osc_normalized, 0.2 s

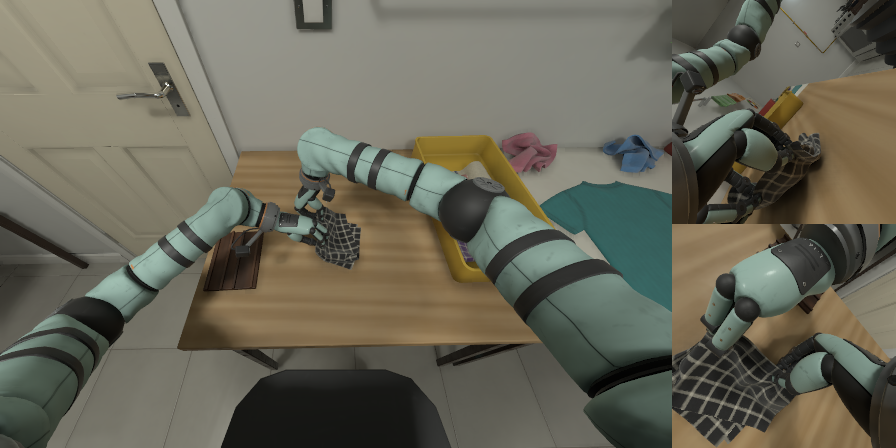R 524 42 56, -2 -45 -89, 4 89 -45, 0, tips 14 37 103, 18 49 105, 4 43 103. L 443 42 59, -1 -45 -89, 4 89 -45, 0, tips 11 -37 102, 18 -47 104, 4 -48 104. Base. Head 0 46. Camera 144 1 549, 59 0 -81, 0 -100 0

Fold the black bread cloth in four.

[-0.004, 0.060, -0.066, 0.020, 0.009, -0.001, 1.00, 0.000, 0.000, 0.000, 0.000, 0.000, 0.000, 0.000, 0.000, 0.000, 0.004, 0.062, -0.069, 0.022, 0.001, 0.000, 1.00, 0.000, 0.000, 0.000, 0.000, 0.000, 0.000, 0.000, 0.000, 0.000, 0.000, 0.000, 0.000, 0.000, 0.000]
